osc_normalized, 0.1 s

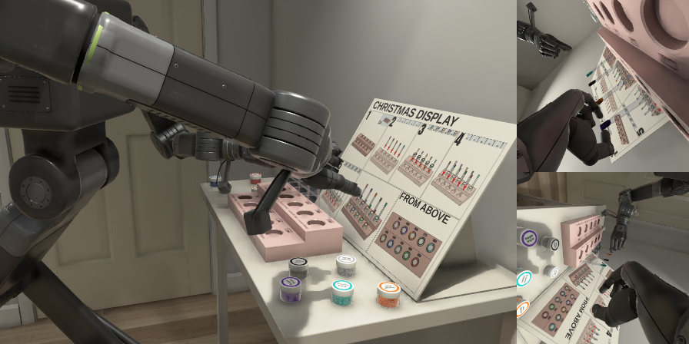R 533 -217 178, 71 50 -50, -58 82 0, 12, tips 15 28 124, 15 66 126, 6 44 74, -10 41 65, -22 39 59. L 462 118 149, 93 36 2, -36 93 -3, 12, tips 17 -28 107, 18 -66 108, 7 -43 72, -10 -39 63, -22 -40 55. Base. Camera 488 -840 367, -13 96 -26, 99 13 0

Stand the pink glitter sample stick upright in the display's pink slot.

[0.000, 0.000, 0.000, 0.000, 0.000, 0.000, 0.76, 0.000, 0.000, 0.000, 0.000, 0.000, 0.000, 0.000, 0.000, 0.000, 0.000, 0.000, 0.000, 0.000, 0.000, 0.000, -0.021, -0.009, 0.004, 0.000, 0.000, 0.000, 0.76, 0.004, -0.009, 0.001, 0.000, 0.010, 0.000, 0.000, 0.000, 0.000, 0.000, 0.000, 0.000, 0.002, 0.002, 0.016, 0.000, 0.000, 0.000]
